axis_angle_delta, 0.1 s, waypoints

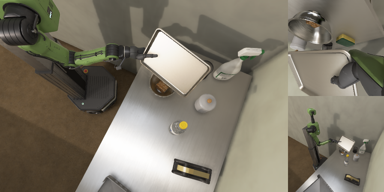R 613 -154 218, 85 -23 47, 52 35 -78, 0, tips 17 41 124, 21 55 126, 4 51 125, -11 46 119. Camera 543 -582 1024, 1 26 -97, 100 0 1

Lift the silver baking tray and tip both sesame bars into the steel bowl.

position: -0.2 0.1 0.3; rotation: -0.94 0.32 0.07 2.0; gripper: 0.1; thumb: -0.5 3.9 -2.3; index: -0.3 -3.2 -1.8; middle: 0.0 -0.3 -0.1; ring: 0.1 -0.5 -0.3
